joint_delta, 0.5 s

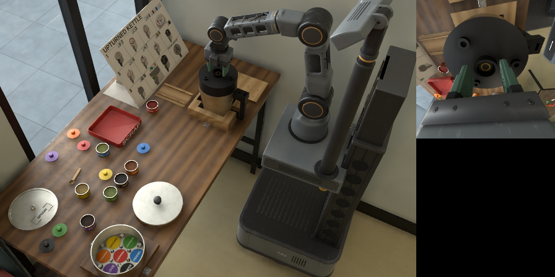R joints -3 5 109 -1 66 95, 446 21 236, 1 -1 -100, -100 2 -1, 50. Torso joints 432. Base. Camera -59 1211 1420, 26 -57 -78, -91 -42 0

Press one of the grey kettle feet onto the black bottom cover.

R594497441503566386478 B500500500
